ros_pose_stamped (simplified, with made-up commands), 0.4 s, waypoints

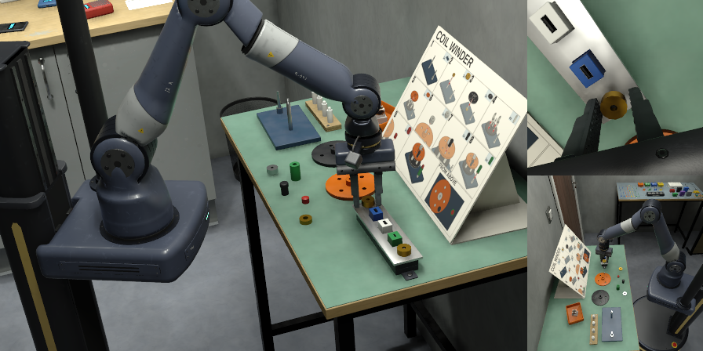R 523 51 49, 1 0 -100, -99 -16 -1, 31. Base. Camera 694 -1389 968, -22 84 -50, 98 19 -10
pose: {position: {x: 0.5231, y: 0.0509, z: 0.0491}, orientation: {x: -0.763, y: 0.647, z: -0.003, w: 0.001}}
gripper: {position: 0.0311}
base: {forward: 0.0000, left: 0.0000, turn_left: 0.000}

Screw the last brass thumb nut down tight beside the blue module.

pose: {position: {x: 0.5228, y: 0.0511, z: 0.0489}, orientation: {x: -0.818, y: 0.575, z: -0.003, w: 0.001}}
gripper: {position: 0.0000}
base: {forward: -0.0001, left: -0.0001, turn_left: 0.000}
